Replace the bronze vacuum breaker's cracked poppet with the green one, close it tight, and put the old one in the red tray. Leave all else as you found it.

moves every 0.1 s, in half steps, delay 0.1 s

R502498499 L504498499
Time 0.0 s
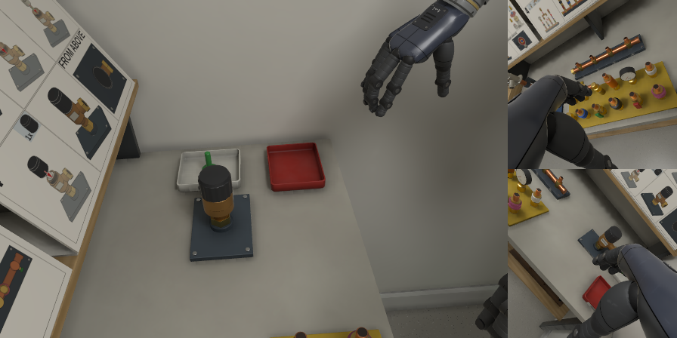C541 R560591392500600500406500466096t515488623i521606624m504606625r487607622l472604602e629596380 L561584300500600500594500534096t515512623i521394624m504394625r487393622l472396602e641586299

B504502500
B515506500
B529511500
L493504490 B540515500
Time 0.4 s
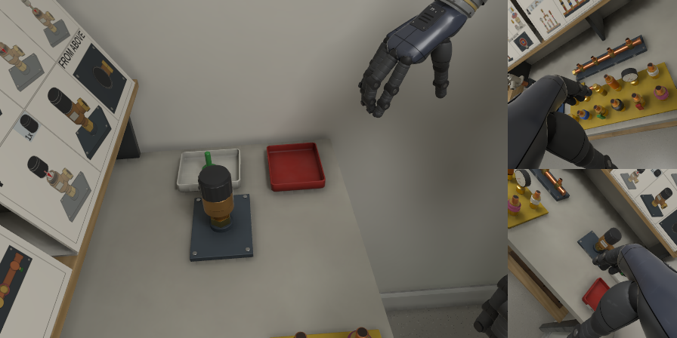C541 R556590389500600499406499466096t515488623i521606624m504606625r487607622l472604602e624596376 L557583296500600499594501534096t515512623i521394624m504394625r487393622l472396602e636586295

B546518500
B548519499
B544517499
B534513500
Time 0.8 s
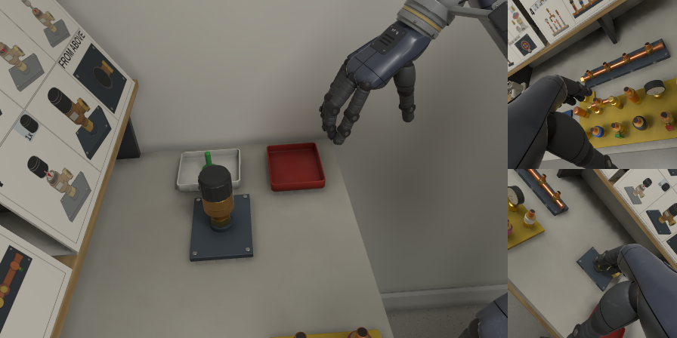C541 R540591374501600500406501466096t515488623i521606624m504606625r487607622l472604602e611596365 L540585282501600500594499534096t515512623i521394624m504394625r487393622l472396602e623586284

B521508500
B508503500
hold
hold
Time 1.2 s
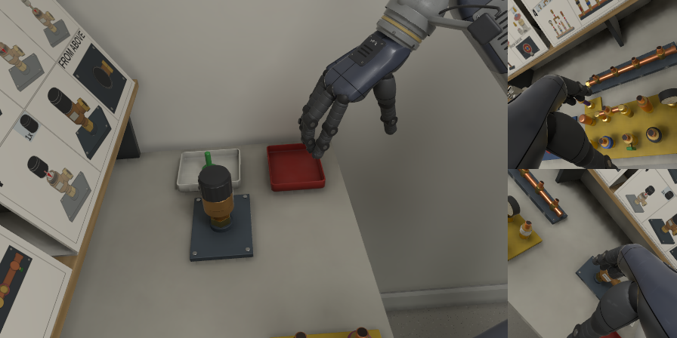C541 R534591370500600500406500466096t515488623i521606624m504606625r487607622l472604602e603596358 L535584277500600500594500534096t515512623i521394624m504394625r487393622l472396602e615586277

R501500498
hold
hold
hold
